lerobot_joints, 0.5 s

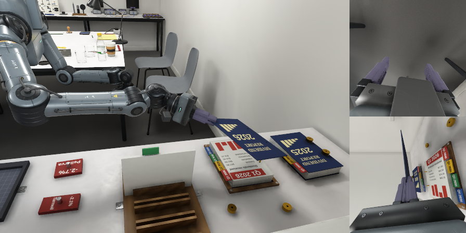R joints 26 66 -31 85 11 -48 -30, 646 -669 940, 74 -65 -21, -28 -2 -96, 2. L joints 16 -7 -22 81 -6 -99 29, 490 44 635, 0 0 -100, 0 -100 0, 94. Torso joints 291. Base. Camera 303 -1183 1310, 32 79 -52, 94 -35 5
{"right_j1.pos": 26.4, "right_j2.pos": 65.6, "right_j3.pos": -31.0, "right_j4.pos": 84.8, "right_j5.pos": 10.5, "right_j6.pos": -47.9, "right_j7.pos": -30.3, "right_grip.pos": 2, "left_j1.pos": 16.0, "left_j2.pos": -7.5, "left_j3.pos": -21.6, "left_j4.pos": 81.0, "left_j5.pos": -5.8, "left_j6.pos": -98.6, "left_j7.pos": 28.5, "left_grip.pos": 100, "t1.pos": 291.0, "forward.pos": 0.0, "left.pos": 0.0, "turn_left.pos": 0.0}

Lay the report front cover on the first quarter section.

{"right_j1.pos": 42.8, "right_j2.pos": 37.8, "right_j3.pos": -53.5, "right_j4.pos": 52.2, "right_j5.pos": 50.6, "right_j6.pos": -43.8, "right_j7.pos": -42.3, "right_grip.pos": 0, "left_j1.pos": 16.0, "left_j2.pos": -7.5, "left_j3.pos": -21.6, "left_j4.pos": 80.9, "left_j5.pos": -5.8, "left_j6.pos": -98.6, "left_j7.pos": 28.5, "left_grip.pos": 100, "t1.pos": 291.1, "forward.pos": 0.0, "left.pos": 0.0, "turn_left.pos": 0.0}
